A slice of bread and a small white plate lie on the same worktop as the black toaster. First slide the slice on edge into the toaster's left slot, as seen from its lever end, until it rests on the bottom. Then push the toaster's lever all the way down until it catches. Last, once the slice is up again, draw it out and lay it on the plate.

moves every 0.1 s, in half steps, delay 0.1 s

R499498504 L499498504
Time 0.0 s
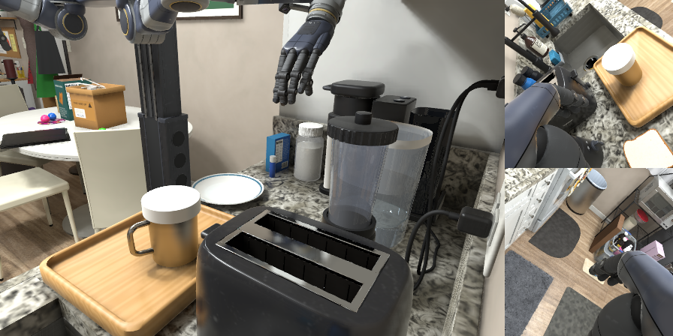C522 R348505443500600500440500420096t515488623i521606624m504606625r487607622l472604602e295460504 L522524417500600500560500580096t515512623i521394624m504394625r487393622l472396602e467474428

hold
Li501500500r500511501l500502501
Li502500500m501500500r500542494l502524507
Li502500500m502500500r502563467l506554496
Lr503550448l507561468
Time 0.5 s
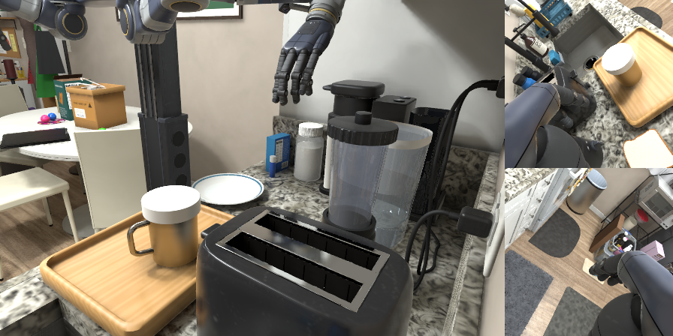C522 R348505443500600500440500420096t515488623i521606624m504606625r487607622l472604602e295460504 L522524417500600500560500580096t515512623i523395624m505394625r488438613l474424609e467474428

Ll505538455
Ll501511465
Ll500500486
Lr500500498l501500496
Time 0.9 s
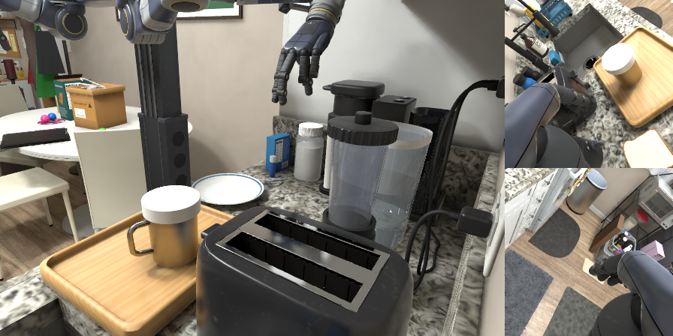C522 R348505443500600500440500420096t515488623i521606624m504606625r487607622l472604602e295460504 L522524417500600500560500580096t515512623i523394624m506394625r490461570l478462563e467474428

R501506504 L500504502r500499496l501499497
R501518504e502520498 L500518502r500500498l501500498e500520500
R499534504e502536498 L499534504r500500498l500499499e500536500
R498546502e500544498 L499546504r500500498l500499499e500544500
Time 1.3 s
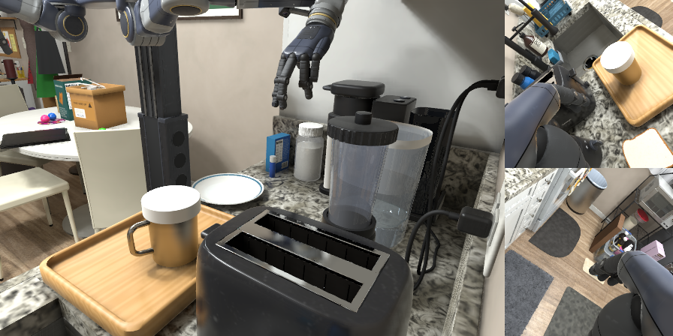C522 R348509443500600500440500420096t515488623i521606624m504606625r487607622l472604602e295462504 L522527417500600500560500580096t515512623i523394624m506394625r490460568l479462560e467476428

R498546502e502542498 L498544502e500544500
R501544504e502542498 L498542502e500544500
R501540504e502542498 L499538504e500542500
R499534504e502540500 L501534504e500540500
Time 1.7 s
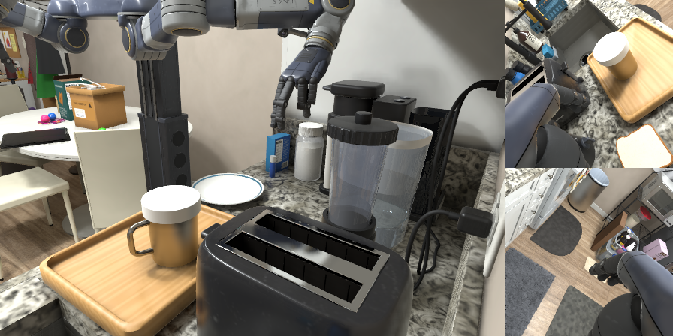C522 R348519443500600500440500420096t515488623i521606624m504606625r487607622l472604602e295472504 L522537416500600500560500580096t515512623i523394624m506394625r490460566l479461559e467486428

R499522504e502532500 L501522504e500532502
hold
hold
hold
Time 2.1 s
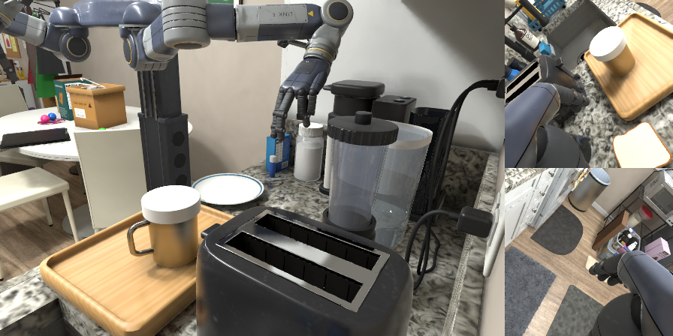C522 R348523443500600500440500420096t515488623i521606624m504606625r487607622l472604602e295478504 L522541416500600500560500580096t515512623i523394624m506394625r490460566l479461559e467492428

hold
hold
L492508500500486500500t500494501i500510501m500507500
L485516497502470500500t500488501i500515501m500512500
L483518495504466499500t500487501i501513500m500512500
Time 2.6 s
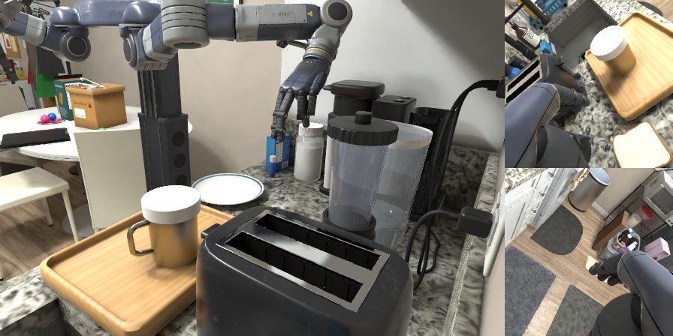C522 R348523443500600500440500420096t515488623i521606624m504606625r487607622l472604602e295478504 L521543416500600501554500584094t515509624i523401625m506398625r490460566l479461559e464492426

L485518497504466499500t500487500i501511500m500512500e461514477
L487518496504466497500t500488500i500512500m500512500e461518477
L487518496502466498500t500487500i500513500m500512500e459510479
L487518498502468500500t500488500i500512500m500512500e464510483
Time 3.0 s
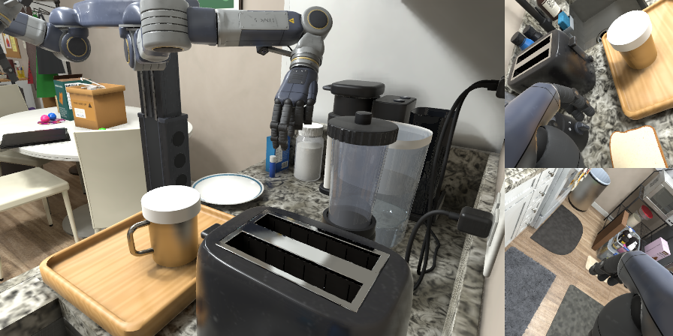C522 R348523443500600500440500420096t515488623i521606624m504606625r487607622l472604602e295478504 L518547415500600503533497594065t515494624i524415625m506412625r490460566l479461559e458494422

L489518498502468500500t500489500i500511500m500512500e464510485
L491518498504468499500t500490500i500505500m500511500
L491520498504468499500t500497500i500504500m501505500
L492520500502466500500t500497500m501503500
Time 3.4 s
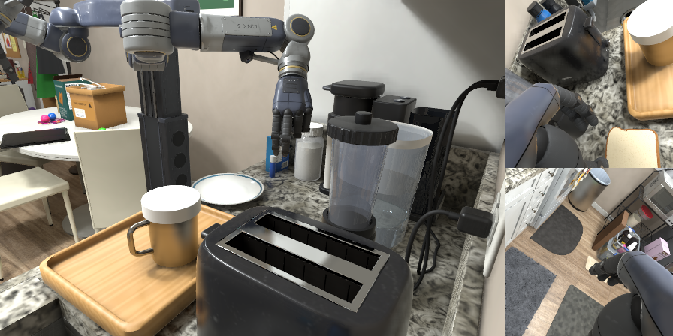C522 R348523443500600500440500420096t515488623i521606624m504606625r487607622l472604602e295478504 L515551414499600506505494600035t515479624i524429625m506429625r490460566l479461559e448496419

L494522501502466500500
L498522502504466501500t501490498i499505499m500506498r500500498l500500499
L500522502502466502500t500497500i500501500m500502500r499500500l500501500
L500524502502466500500t500501500i500499500m500499500r500500501l500500501
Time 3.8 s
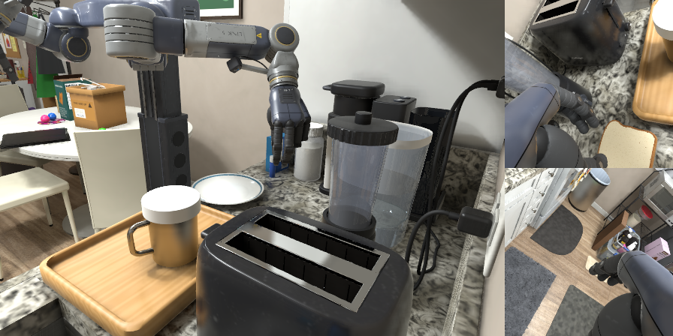C522 R348523443500600500440500420096t515488623i521606624m504606625r487607622l472604602e295478504 L515557413497600508479492597025t516473624i523433625m507433624r490460565l479461559e441498417

L501526504504466499500t499503501l500500501
L503526506502464502500
L505526505502464502500
L507526507502466502500
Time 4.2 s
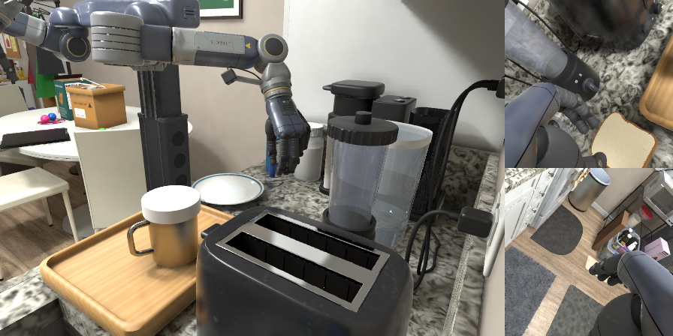C522 R348523443500600500440500420096t515488623i521606624m504606625r487607622l472604602e295478504 L515562413495600508457490590030t515475624i524431625m507431625r490460566l479461560e437501416

L507526507502466500500
L507526507502466500500
L505526505502466502500e481524498
L505526505502466502500e483526497
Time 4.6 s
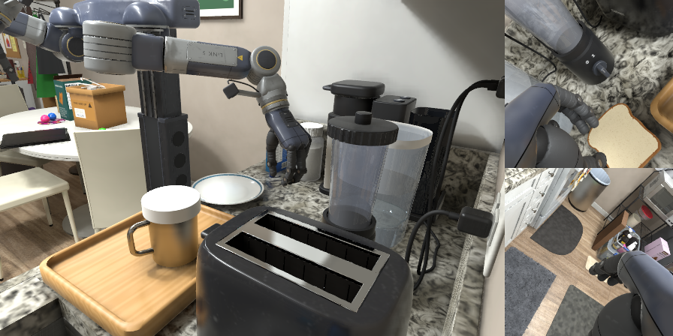C522 R348523443500600500440500420096t515488623i521606624m504606625r487607622l472604602e295478504 L517568414492599508435488575030t515475625i524431625m507430625r490460566l479461560e433505415

L507524505502470502500
L505514503502482500500
L501504504
hold
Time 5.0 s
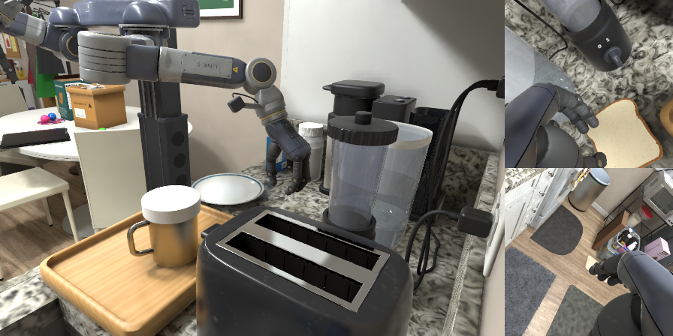C522 R348523443500600500440500420096t515488623i521606624m504606625r487607622l472604602e295478504 L518573414489599508421486559030t515475625i524431625m507430625r490460566l479461560e430509415

L499498504500500500500
hold
L502502500
L516518489500500502500
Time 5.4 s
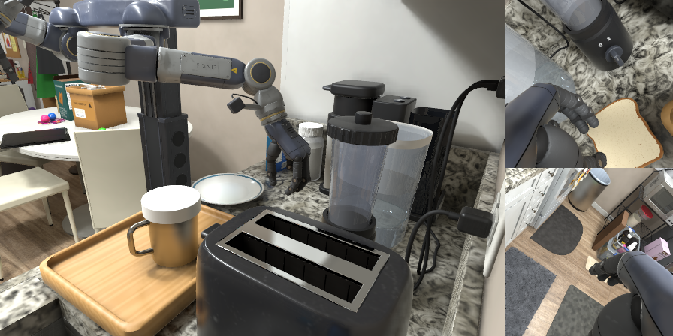C522 R348523443500600500440500420096t515488623i521606624m504606625r487607622l472604602e295478504 L518574414489599508421486559030t515475625i524431625m507430625r490460566l479461560e431509415

L530536476
L537546470502498502500
L537544468502496502500
L535540471500498502500
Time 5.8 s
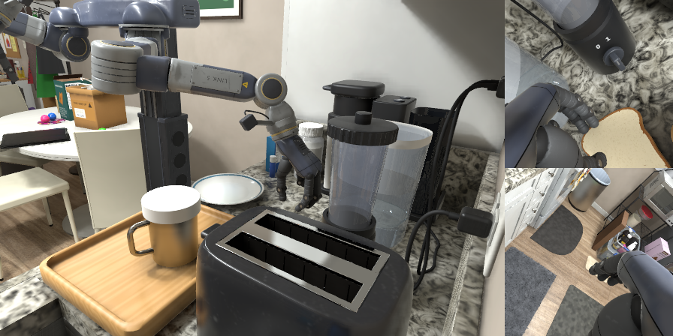C522 R348523443500600500440500420096t515488623i521606624m504606625r487607622l472604602e295478504 L524582409487599510420484558030t515475625i524431625m507430625r490460566l479461560e436513416

L530538476500498502500
L520536486
L509534494
L502532500
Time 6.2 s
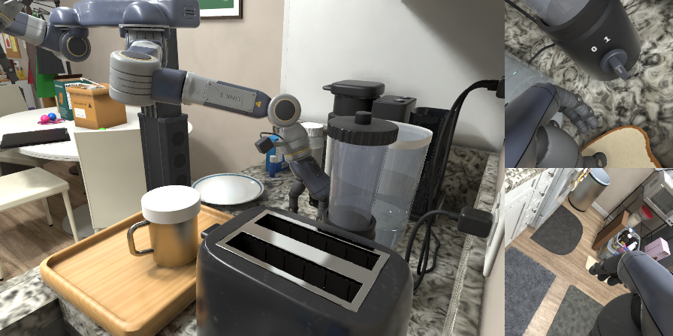C522 R348523443500600500440500420096t515488623i521606624m504606625r487607622l472604602e295478504 L530590404485598511420482557030t515475625i524431625m507430625r490460566l479461560e443518417

L498528502
L498514502
hold
Li500498501
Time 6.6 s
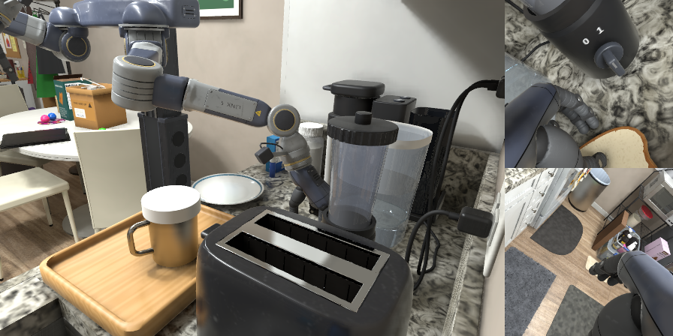C522 R347523443500600500440500420096t515488623i521606624m504606625r487607622l472604602e295478504 L530594403486599510419483557029t515475625i523432625m507431625r490460566l479461560e444520418

Lt500501500
L497506505
L489502508498500498500t501500500i501497501
L482498512495500495500t501495500i501502501m500503501
L483498509t500494500i500505500m500504500
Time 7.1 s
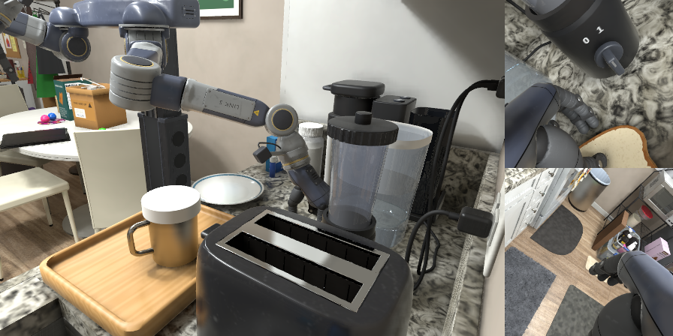C522 R348523443500600500440500420096t515488623i521606624m504606625r487607622l472604602e296478503 L529594404488599508419485557030t515475624i524430626m507431625r490460566l479461560e443520417

L491500506500502498500t500495500i500507499m500505500
L496500503502500502500t500496500i500507500m500506500
L499498504503500504500t500496500i500506500
L500498502503500504500t500496500i500506500m500505500
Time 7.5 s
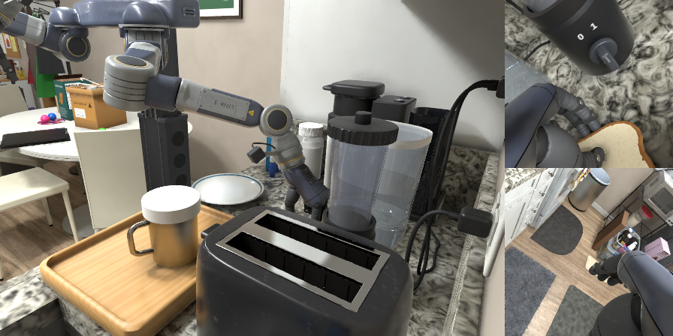C522 R348523443500600500440500420096t515488623i521606624m504606625r487607622l472604602e295478504 L527594404488599508419486557016t515469624i524438626m507437626r490460566l479461560e440520417

L500500502503500504500t500496500i500507500m500506500
L500498502503500504500t500495500i500507500m500506500
L499498504503500504500t501494499i499507499m499506499
L498500502501500504500t501494499i499508498m499507499
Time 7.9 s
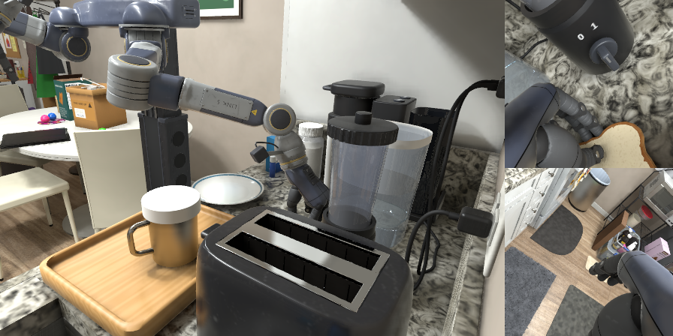C522 R348523443500600500440500420096t515488623i521606624m504606625r487607622l472604602e295478504 L528594404486598511420482557007t514466625i525445626m507442626r490460566l479461560e441520417

L500500502501500504500t500493499i499507498m500507499
L500500502503500504500
Lt501498499i499505499m500507499
Lt501495499i499501500m499503499
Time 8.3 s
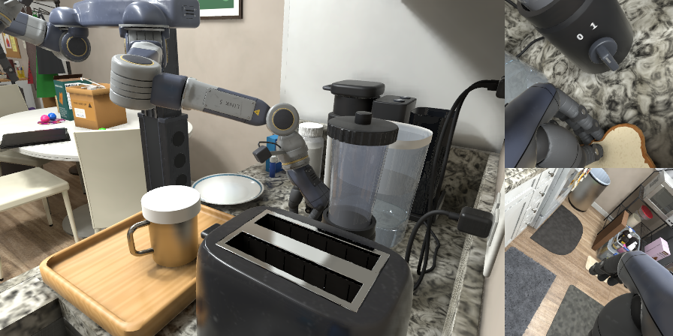C522 R348523443500600500440500420096t515488623i521606624m504606625r487607622l472604602e295478504 L528594404483598512420479557002t514465625i524450626m507448626r490460566l479461560e443520417

Lt501489497i498503498m499505497r500499498l500500498
Lr500500497
Lr500500497l501500497
Lr500500497
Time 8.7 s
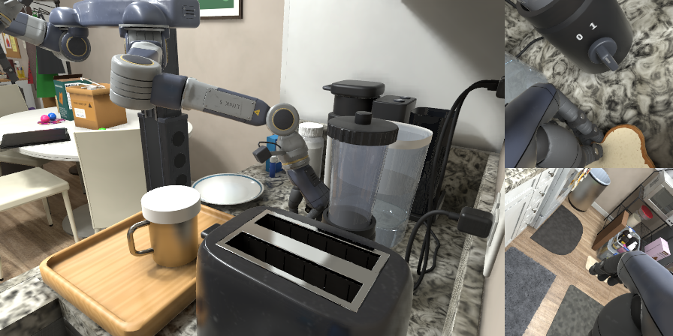C522 R348523443500600500440500420096t515488623i521606624m504606625r487607622l472604602e295478504 L528594404483598512420479557000t514464625i523452625m506449625r490460564l479461558e443520417

L499496504r500500497l501499497
L497484505498500498500r500500497
L493468507497500496500r500499498
L488458511494500491500l500499498
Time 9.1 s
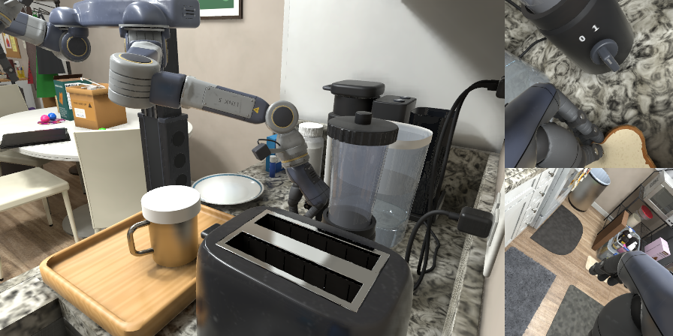C522 R348523443500600500440500420096t515488623i521606624m504606625r487607622l472604602e295478504 L527592404484598511420480557000t514464625i523452625m506449625r490460561l479460555e442519417

L482456514491500485500r499499499
L475452519486500482500r499499499e447490492
L470450522484500479500e438494494
L468450525485500476500e434494497
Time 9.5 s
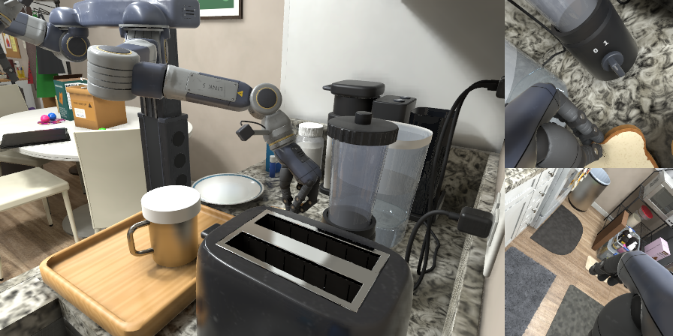C522 R348523443500600500440500420096t515488623i521606624m504606625r487607622l472604602e295478504 L523582407495600503418494558000t514464625i523452625m506449625r490459559l479459553e433515416

L467454527486500478500
L465460527486500482500
L465466527489500484500
L465476527491500487500
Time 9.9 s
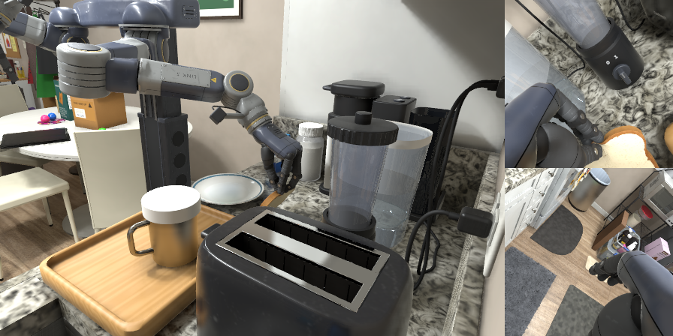C522 R348523443500600500440500420096t515488623i521606624m504606625r487607622l472604602e295478504 L516573412511599492419514557000t514464625i523452625m506449625r490458559l479459553e420514416

L466488525492500489500m500503499
L468498525494500491500
L472506522497500494500
L482504514i500502499
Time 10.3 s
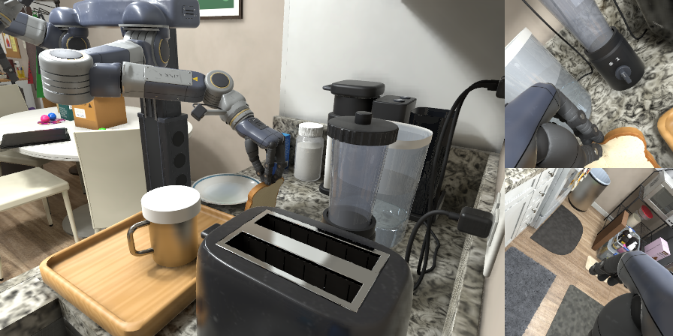C522 R348523443500600500440500420096t515488623i521606624m504606625r487607622l472604602e296478504 L510571417519597487421523556000t514464625i523452625m507449626r490458559l479459553e410518418

hold
hold
Lm499504498
hold
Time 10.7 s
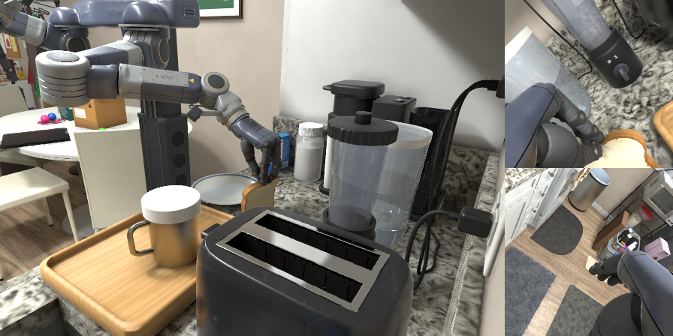C522 R348523443500600500440500420096t515488623i521606624m504606625r487607622l472604602e296478503 L508571418519597486421524556000t514464625i523453625m506449626r490458559l479459553e408519418

hold
L499498504
L499498506
hold
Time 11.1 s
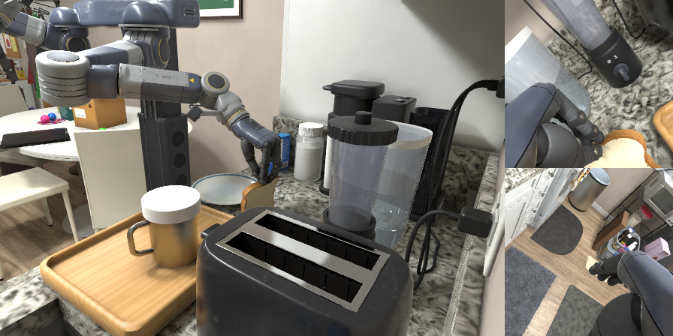C522 R348523443500600500440500420096t515488623i521606624m504606625r487607622l472604602e296478504 L508571418519597486421524556000t513464625i523453625m506450625r490458559l479459553e408519418

hold
hold
L493500507500502500500t502491498i499500500m500502499l500500501
L488500512500502502500t502493498i500497500m500499499r500500502
L490500512503502504500t502501499i500494500m500492500r500502504l501503503
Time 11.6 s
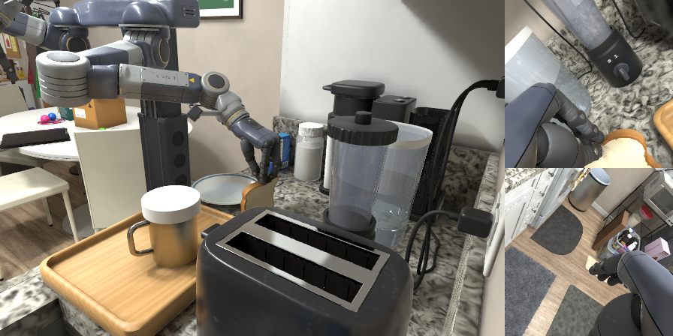C522 R348523443500600500440500420096t515488623i521606624m504606625r487607622l472604602e296478504 L507571419519597487421523557000t513464625i523452625m506449625r490458559l478459554e408519419

L495498507503504506500t502498499i501492501m500495500r500503504l501502504
L499498504503504507500t501507499i501484500m500488500r500502503
L499500504506504509500t501503500i501490500m500497500r500500502l500500502
L499502504506506509500t500509500i500489499m500491500l500500502
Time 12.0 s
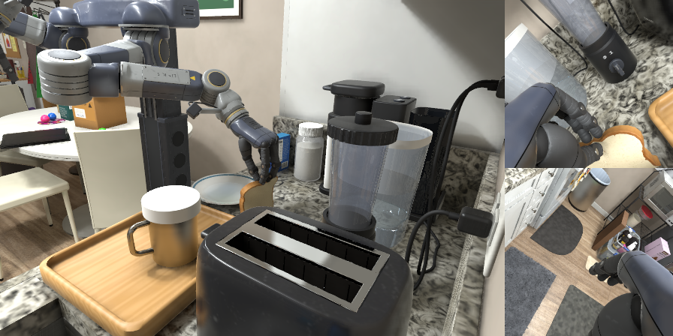C522 R348523443500600500440500420096t515488623i521606624m504606625r487607622l472604602e296478504 L506572420514598489421518559012t515466624i524440626m506439625r490461564l479461558e410517418

L497504505506506509500t500504500i500497500m500497500r500499501
L497504505508504509500t500506500i500496500m500494500r500499501
L499504504510504508500t500503500r500499501
L498504502515502501500
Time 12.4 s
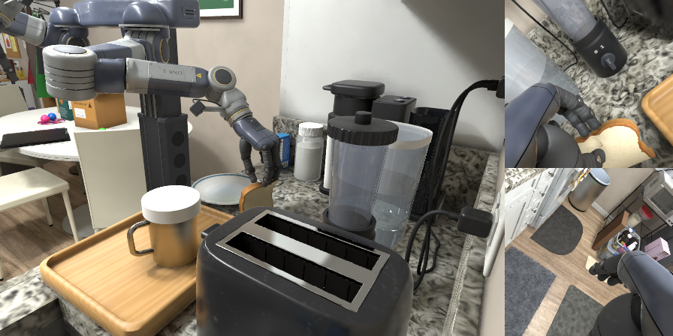C522 R348523443500600500440500420096t515488623i521606624m504606625r487607622l472604602e296478504 L506573421508599494423510563023t515472624i524434625m506434625r490460565l479461559e413515417

L496504501521500492500
L494502499528500486500
L495500497531500484500
L495500497531498484500
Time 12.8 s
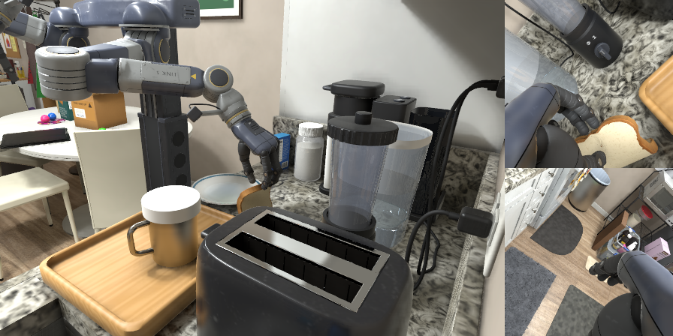C522 R348523443500600500440500420096t515488623i521606624m504606625r487607622l472604602e295478504 L505574421512599509423503564027t515474624i524432625m506432625r490460566l479461559e407516418

L497500496531498484500
L497500496533500481500e455524521
L497502496533500481500
L495502497529498484500
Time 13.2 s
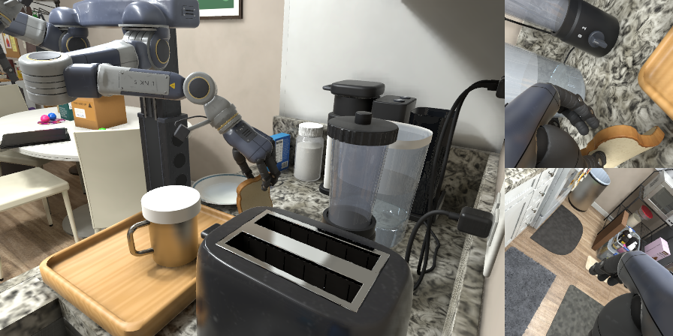C522 R348523443500600500440500420096t515488623i521606624m504606625r487607622l472604602e296478504 L505574421525591533423498564027t515474624i524432625m506432625r490460566l479461559e398520422

L498500498526498487500
L498500502515500493500
hold
L501500504500500500500
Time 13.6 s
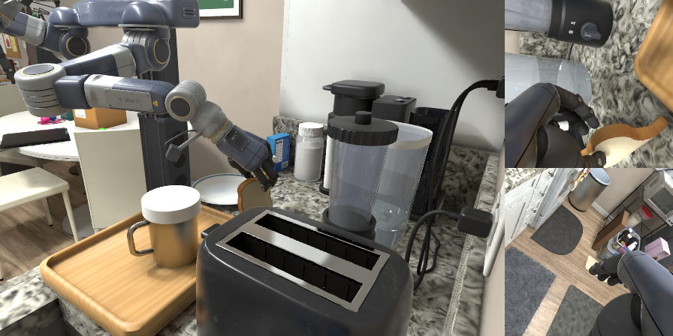C522 R348523443500600500440500420096t515488623i521606624m504606625r487607622l472604602e296478504 L505574420533581548422494563027t515474624i524432625m506432625r490460566l479461559e393526426

hold
hold
hold
hold
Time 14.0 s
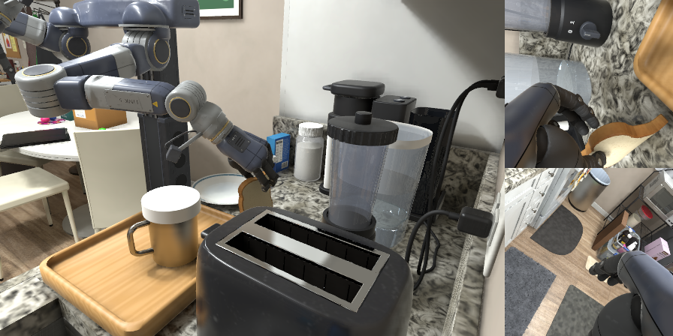C522 R348523443500600500440500420096t515488623i521606624m504606625r487607622l472604602e296478504 L505574420533581549422494563027t515474624i524432625m506432625r490460566l479461559e393526426

hold
L499500506500502500500t500498500i500502500m500503500
L497500507500504500500t500496500i500501500m500502500r500500499
L497502507t500497500i500503500m500503500r500500501
